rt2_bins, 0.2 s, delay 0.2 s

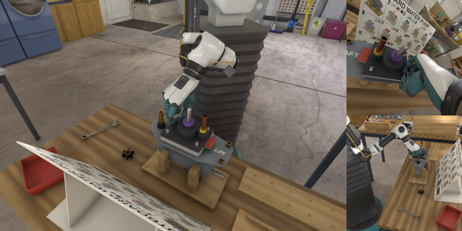R 444 -341 191, 0 0 -100, 43 -90 0, 1, tips 17 34 106, 20 57 107, 6 43 71, -10 40 63, -21 39 57. Base. Camera 890 -466 562, -77 18 -61, 22 98 1

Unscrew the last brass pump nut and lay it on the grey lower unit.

0 128 128 128 128 128 113 247 127 122 130 129 134 130 128 128 129 128 128 129 128 128 129 128 128 128
